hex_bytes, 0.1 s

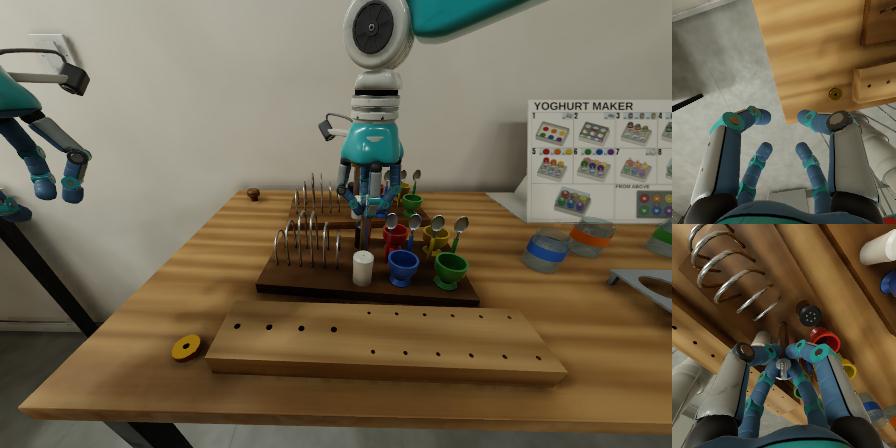R 49 160 326, 0 100 0, 100 0 5, 10, tips 0 -13 122, 12 0 122, 0 11 121, -12 0 122. L -312 95 217, 0 100 0, 86 0 50, 44, tips 0 28 123, 28 0 123, 0 -28 123, -29 0 123. Base. Head 0 30. Camera 285, 0 50 87, 100 0 0

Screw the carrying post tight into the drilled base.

8008008007FF7FF85CFFF800800800800800800800800800800800800800800800800800800A7F800800800800800800800800800800800800800800800800800
